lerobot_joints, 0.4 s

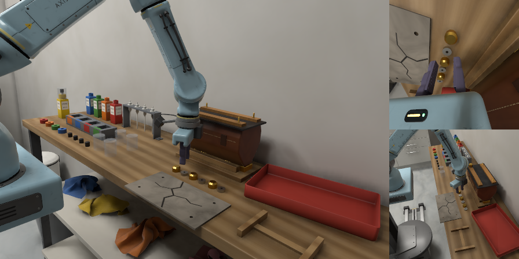R joints 10 44 -11 112 11 31 17, 513 -152 54, 0 1 -100, 87 50 0, 32. Torso joints 541. Base. Camera -27 -654 350, 72 63 -28, 67 -74 5
{"j1.pos": 10.3, "j2.pos": 43.5, "j3.pos": -11.4, "j4.pos": 111.8, "j5.pos": 10.8, "j6.pos": 30.7, "j7.pos": 17.0, "grip.pos": 45, "t1.pos": 540.7, "forward.pos": 0.0, "left.pos": 0.0, "turn_left.pos": 0.0}

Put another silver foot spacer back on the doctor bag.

{"j1.pos": 10.7, "j2.pos": 44.7, "j3.pos": -10.9, "j4.pos": 111.7, "j5.pos": 11.5, "j6.pos": 29.5, "j7.pos": 17.1, "grip.pos": 45, "t1.pos": 540.5, "forward.pos": 0.0, "left.pos": -0.1, "turn_left.pos": 0.0}
